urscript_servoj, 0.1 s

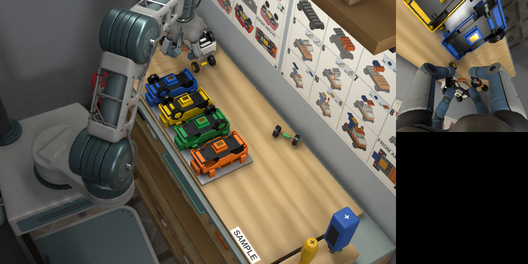R joints 62 -103 29 83 -13 52 -51, 482 221 148, 11 27 -96, -24 94 24, 50, tips 0 -34 157, 34 0 157, 0 35 157, -35 0 157. Torso joints 548. Base. Camera 51 -813 1135, 26 57 -78, 91 -42 0
servoj([1.0873, -1.8038, 0.5018, 1.4535, -0.2187, 0.9122, -0.8911])
rq_move(176)
set_thumb([0.000, -0.034, 0.157])
set_index([0.034, 0.000, 0.157])
set_middle([0.000, 0.035, 0.157])
set_ring([-0.035, 0.000, 0.157])
set_torso([0.548])
set_base([0.000, 0.000, 0.0000])

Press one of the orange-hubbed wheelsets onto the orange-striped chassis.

servoj([1.1438, -1.7509, 0.4286, 1.5072, -0.2612, 0.9989, -0.7928])
rq_move(199)
set_thumb([0.000, -0.030, 0.156])
set_index([0.030, 0.000, 0.156])
set_middle([0.000, 0.030, 0.155])
set_ring([-0.029, 0.000, 0.156])
